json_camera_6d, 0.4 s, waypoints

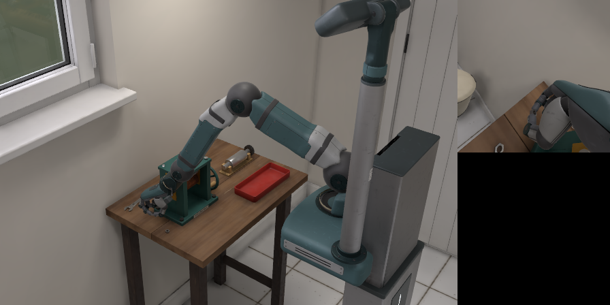R -256 215 2004, 0 86 52, -91 -21 35, 2, tips 18 34 106, 18 57 108, 7 45 63. Base. Camera 1266, 0 -85 -52
{"arm": {"position": [-0.256, 0.215, 2.004], "rotation": [-0.412, 0.473, -0.779, -0.911, -0.212, 0.353], "gripper": 0.002, "thumb": [0.018, 0.034, 0.106], "index": [0.018, 0.057, 0.108], "middle": [0.007, 0.045, 0.063]}, "base": [0.000, 0.000, 0.000]}

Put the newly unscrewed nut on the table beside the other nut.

{"arm": {"position": [-0.257, 0.254, 2.027], "rotation": [-0.413, 0.474, -0.777, -0.911, -0.217, 0.352], "gripper": 0.000, "thumb": [0.018, 0.039, 0.104], "index": [0.020, 0.050, 0.104], "middle": [0.007, 0.045, 0.063]}, "base": [0.000, 0.000, 0.000]}
